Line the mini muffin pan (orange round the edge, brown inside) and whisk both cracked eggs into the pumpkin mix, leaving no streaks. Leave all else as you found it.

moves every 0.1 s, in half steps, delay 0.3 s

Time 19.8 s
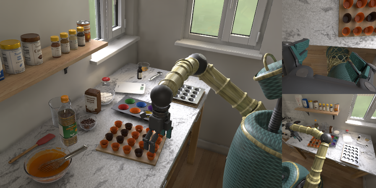C529 R530684463500600500561499579112e585635572

hold
hold
R501500497
hold
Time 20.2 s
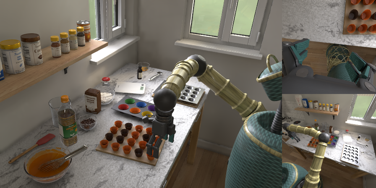C529 R532684458500600500558500581112e582635566

hold
hold
R500506524500498500495
R497512554500494500487
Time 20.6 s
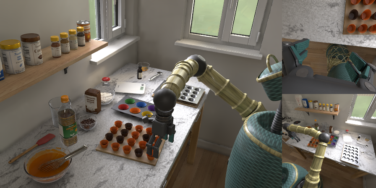C529 R532684458500600500558500581112e582635567

R496518582500492500500
R496522596500490500490
R493524599500490500500
R493524601500490500492
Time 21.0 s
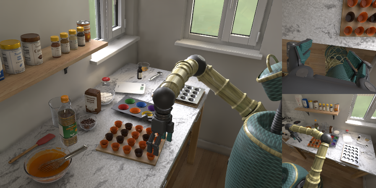C529 R531686466500600500556500583099e584637572

R493524601500490500500
R495524600502490499492
R495524600502490499500
R493524601502490499493
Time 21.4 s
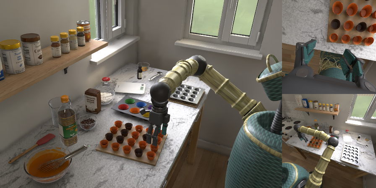C529 R530691488500600499549500587083e590644589

R493524601500490500500
R493524601501490502492
R495524600501490502500
R495526600502490499493
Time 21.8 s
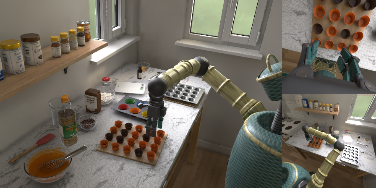C529 R528697510500600500542500591068e598651604

R496532596502490499500
R495540585502492499500
R497552554e522540530
R498558520
